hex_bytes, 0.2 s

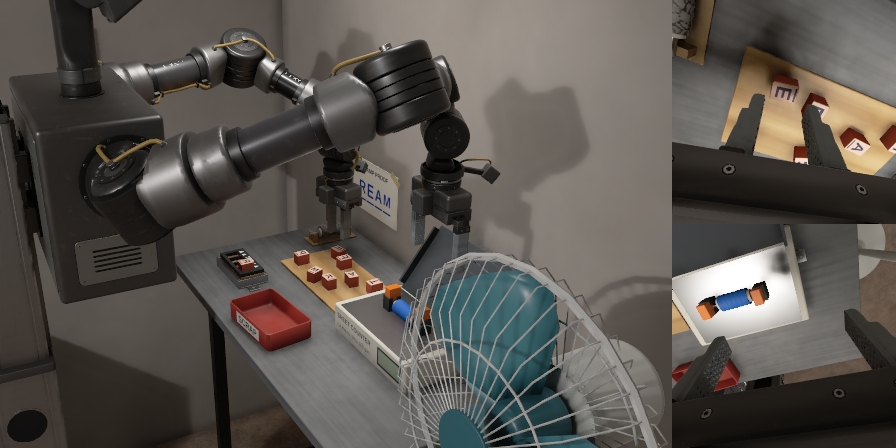R 171 572 1183, 0 100 0, 44 0 -90, 110. L 7 736 1630, 0 100 0, 62 0 -79, 38. Camera 816, 0 40 91, 100 0 0

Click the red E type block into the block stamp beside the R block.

7FF80080080080080000080280081E7FD7E6816A85
